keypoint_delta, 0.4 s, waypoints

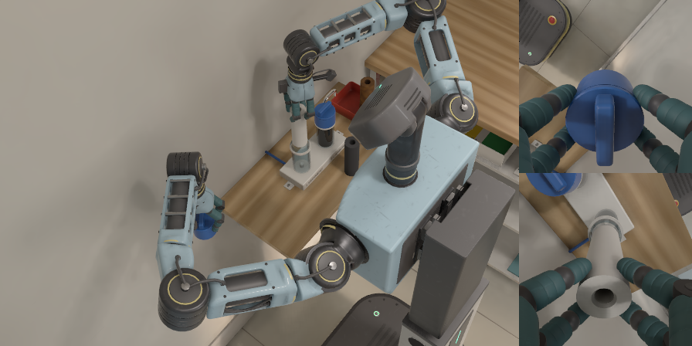R -29 1312 1106, -9 100 0, 26 2 -97, 18, tips 19 -18 130, 19 16 131, -19 16 130, -19 -18 130. L -267 1342 811, 0 100 0, -100 0 0, 41, tips 19 28 131, 19 -29 131, -19 -29 131, -19 28 131. Base. Camera 2407, -8 82 57, 100 10 0

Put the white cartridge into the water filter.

R501510501503501485495500513t500511496i500481492m500482492r500519492 L500500500513500499485500499t500486497i503524493m503523493r503477493 B500500500
